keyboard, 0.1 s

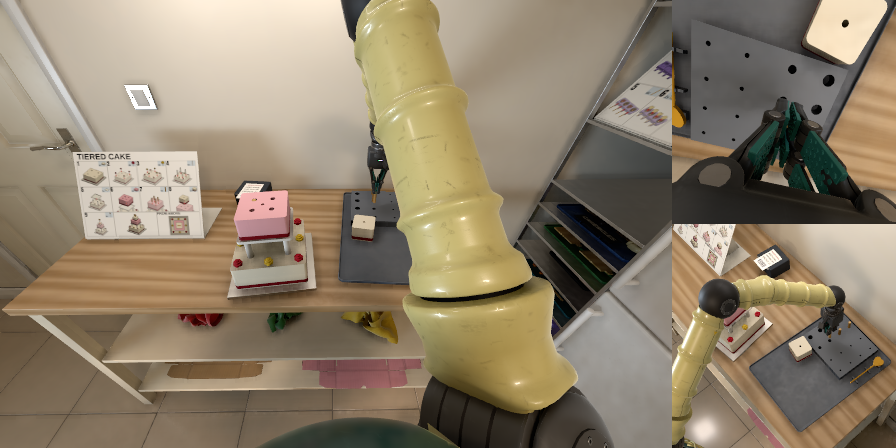R 149 486 837, 0 100 0, -100 0 6, 2. Base. Head -37 38. Camera 616, 0 62 78, 100 0 0

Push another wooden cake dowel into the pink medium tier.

> a5 r3 s3 x2
